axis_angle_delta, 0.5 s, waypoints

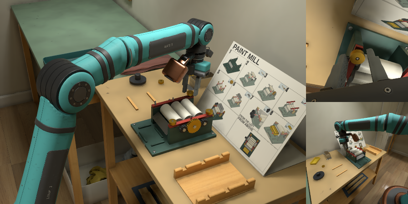R 697 397 111, -11 -11 -99, 72 -70 0, 35. Camera 280 -737 844, 20 81 -55, 97 -23 1

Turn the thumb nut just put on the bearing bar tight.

position: -0.1 0.0 0.1; rotation: 0.00 0.00 1.00 26.0; gripper: 4.5
